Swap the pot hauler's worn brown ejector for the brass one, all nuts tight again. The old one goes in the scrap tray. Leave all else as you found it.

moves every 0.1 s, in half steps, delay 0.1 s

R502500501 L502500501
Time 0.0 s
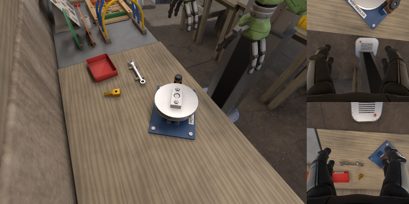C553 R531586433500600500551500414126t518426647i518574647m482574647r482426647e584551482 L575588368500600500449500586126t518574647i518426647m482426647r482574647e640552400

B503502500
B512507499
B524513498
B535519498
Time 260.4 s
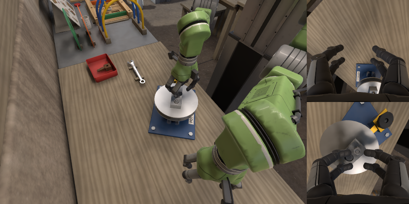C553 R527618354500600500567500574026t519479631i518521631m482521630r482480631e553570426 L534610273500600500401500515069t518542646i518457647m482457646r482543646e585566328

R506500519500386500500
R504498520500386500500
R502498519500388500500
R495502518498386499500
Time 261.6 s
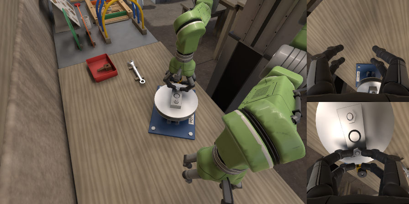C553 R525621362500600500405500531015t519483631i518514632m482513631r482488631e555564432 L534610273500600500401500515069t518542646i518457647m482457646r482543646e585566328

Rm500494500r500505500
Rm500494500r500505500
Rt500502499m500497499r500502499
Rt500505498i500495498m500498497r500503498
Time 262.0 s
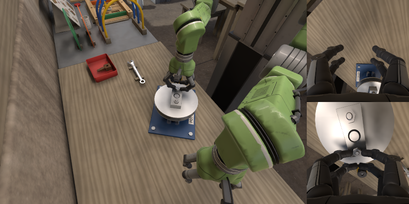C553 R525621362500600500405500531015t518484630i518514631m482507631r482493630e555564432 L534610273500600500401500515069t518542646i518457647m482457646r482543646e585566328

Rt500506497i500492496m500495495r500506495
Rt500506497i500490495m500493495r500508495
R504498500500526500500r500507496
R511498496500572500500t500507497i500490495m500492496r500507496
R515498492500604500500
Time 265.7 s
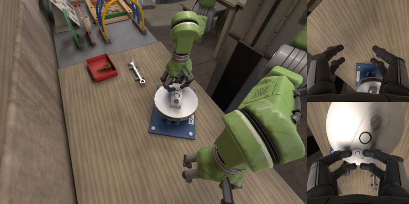C553 R522621362501600500406501466029t518478630i518523630m482518630r482483630e553581428 L534610273500600500401500515069t518542646i518457647m482457646r482543646e585566328

Ri500505500
hold
Rm500501500
Ri500500501
hold
R501496503i500499501
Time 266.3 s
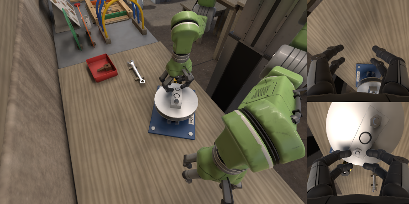C553 R522621362501600500406501466030t518479630i518525631m482520631r482480631e553581428 L534610273500600500401500515069t518542646i518457647m482457646r482543646e585566328

R501490503i500498500
R501482503i500497500
R501472503i500496500
R502470501
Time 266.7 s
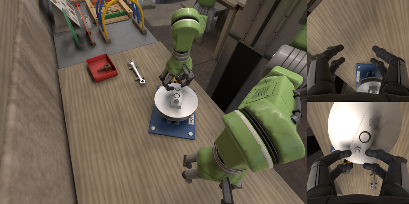C553 R522617362501600500406501466028t518479630i518523631m482520631r482480631e553580428 L534610273500600500401500515069t518542646i518457647m482457646r482543646e585566328

R502476501
R501486503
hold
hold
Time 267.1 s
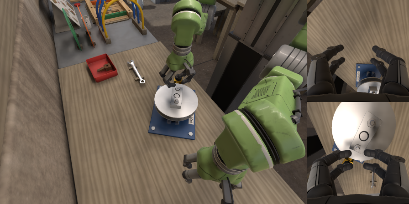C553 R522614362501600500406501466026t518479630i518521631m482520631r482480631e552579427 L534610273500600500401500515069t518542646i518457647m482457646r482543646e585566328

hold
R496496509499490502500t500498500i500502500m500503500r500497500
R489492517499476502500
R475492532500450500500m500502500
R462496548500426500500
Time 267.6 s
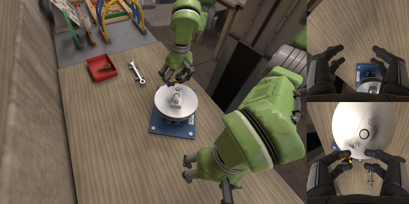C553 R520613364500600499411500455029t518478630i518522631m482523631r482478631e553578429 L534610273500600500401500515069t518542646i518457647m482457646r482543646e585566328

R452502559500408500500
R449510562499398502500
R446520563499394502500
R446528563501394503500
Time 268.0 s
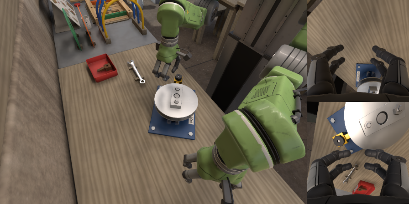C553 R508615378501600499470499405029t518478630i518523631m482523631r482477631e556576434 L534610273500600500401500515069t518542646i518457647m482457646r482543646e585566328

R446534563501394503500
R448538563501394503500
R448542563500394500500
R448544563502394501500
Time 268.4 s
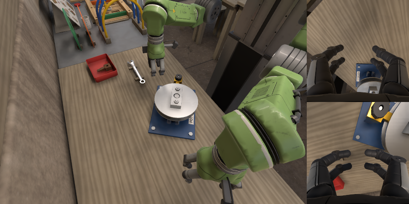C553 R497623391501600499546499411030t518478630i518523631m482523631r482477631e558575435 L534610273500600500401500515069t518542646i518457647m482457646r482543646e585566328

R446544563501394503500
R446542563499394502500
R445542564499394502500
R448542563500394504500
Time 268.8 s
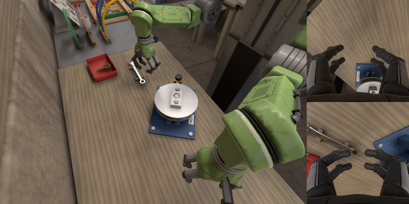C553 R485633404502600499595498469030t518478630i518523631m482523631r482477631e556575434 L534610273500600500401500515069t518542646i518457647m482457646r482543646e585566328

R450540560500400504500
R453538557501408503500
R465528543501428503500
R478518527501452503500
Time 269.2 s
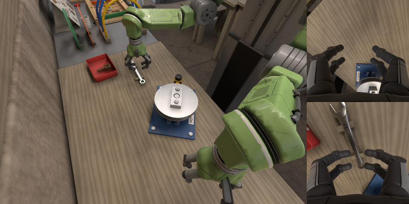C553 R475641416501600499594500534030t518478630i518523631m482523631r482477631e550575433 L534610273500600500401500515069t518542646i518457647m482457646r482543646e585566328

R491508513502478501500
hold
hold
hold
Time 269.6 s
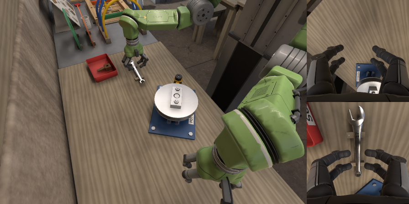C553 R474642417501600500590499543030t518478630i518523631m482523631r482477631e549575432 L534610273500600500401500515069t518542646i518457647m482457646r482543646e585566328

hold
hold
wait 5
R500500500
hold
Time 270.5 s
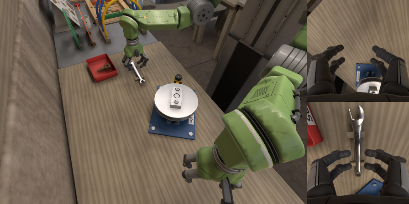C553 R474642417501600500591500542030t518478630i518523631m482523631r482477631e549575432 L534610273500600500401500515069t518542646i518457647m482457646r482543646e585566328

hold
hold
R502508501
R502518501499498502500
R500528500
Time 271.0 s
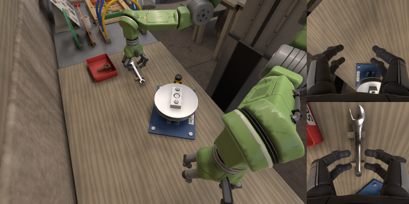C553 R474643417501600500590499543030t518478630i518523631m482523631r482477631e549575432 L534610273500600500401500515069t518542646i518457647m482457646r482543646e585566328

R500534500
R500532500
R502526501
R500518500
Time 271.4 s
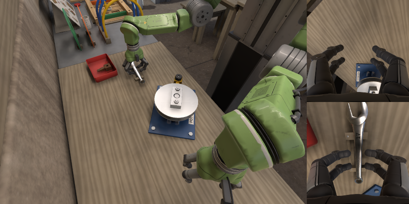C553 R474650417500600500590500543030t518478630i518523631m482523631r482477631e549577432 L534610273500600500401500515069t518542646i518457647m482457646r482543646e585566328

R502512501
hold
hold
hold
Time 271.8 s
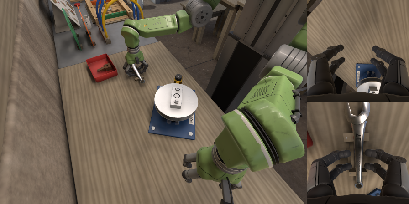C553 R474652417500600500590500543030t518478630i518523631m482523631r482477631e548577432 L534610273500600500401500515069t518542646i518457647m482457646r482543646e585566328

R499498502t500506500i500495500m500495500r500505500
hold
Ri500495500m500495500r500505500
Rt500502500i500494500m500495500r500505500
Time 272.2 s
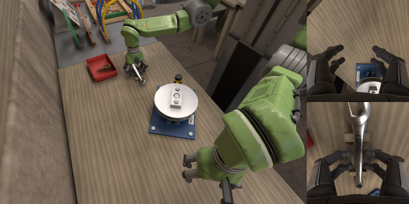C553 R473652417500600500590500543020t518483630i518519631m482518631r482482631e548577432 L534610273500600500401500515069t518542646i518457647m482457646r482543646e585566328

Ri500500499m500495500r500505500
Rt500502500m500495500r500505500
Rt500499500i500498499m500499499r500501499
Rt500502498i500492497m500494496r500506496
